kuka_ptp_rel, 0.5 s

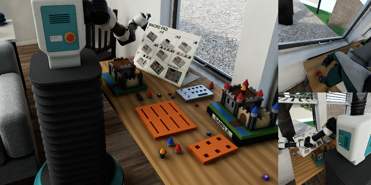R joints 42 34 48 -15 -94 116, 442 -675 77, 18 -18 -97, -70 -71 0, 34, tips 15 22 125, 23 71 126, 6 72 125, -10 41 66, -21 39 60. Torso joints 326. Base. Camera -1262 -9 728, 83 -26 -50, -30 -95 0

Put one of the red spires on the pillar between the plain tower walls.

PTP_REL {A1 0.21, A2 -1.21, A3 -5.34, A4 -1.15, A5 4.62, A6 1.50}
GRIP(34.4)
